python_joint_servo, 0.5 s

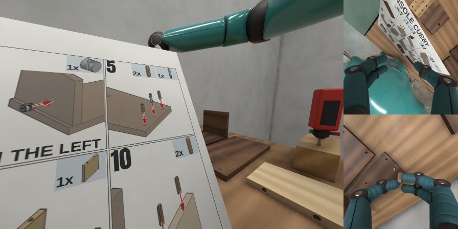R joints 120 74 -89 96 105 -84 -4, 538 -251 145, 0 0 -100, 64 77 0, 2, tips 0 -11 129, 12 9 131, -12 8 130. L joints 153 63 -62 120 -37 102 52, 245 86 386, 2 1 -100, 65 -76 1, 54, tips 0 36 145, 12 -35 147, -12 -35 147. Torso joints 395. Base. Camera 173 -52 201, 82 -56 -14, -56 -83 0
right.servo_j([2.093, 1.292, -1.550, 1.672, 1.828, -1.474, -0.063])
right.gripper.move(0.002)
right.move_thumb(0.000, -0.011, 0.129)
right.move_index(0.012, 0.009, 0.131)
right.move_middle(-0.012, 0.008, 0.130)
left.servo_j([2.672, 1.102, -1.083, 2.095, -0.643, 1.772, 0.914])
left.gripper.move(0.054)
left.move_thumb(0.000, 0.036, 0.145)
left.move_index(0.012, -0.035, 0.147)
left.move_middle(-0.012, -0.035, 0.147)
torso.move(0.395)
base.move(0.000, 0.000, 0.000)

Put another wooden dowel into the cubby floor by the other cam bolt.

right.servo_j([1.916, 1.413, -1.572, 1.874, 1.698, -1.309, -0.417])
right.gripper.move(0.001)
right.move_thumb(0.000, -0.010, 0.130)
right.move_index(0.012, 0.007, 0.130)
right.move_middle(-0.012, 0.008, 0.131)
left.servo_j([2.674, 1.101, -1.083, 2.093, -0.642, 1.774, 0.914])
left.move_index(0.012, -0.036, 0.147)
left.move_middle(-0.012, -0.036, 0.147)
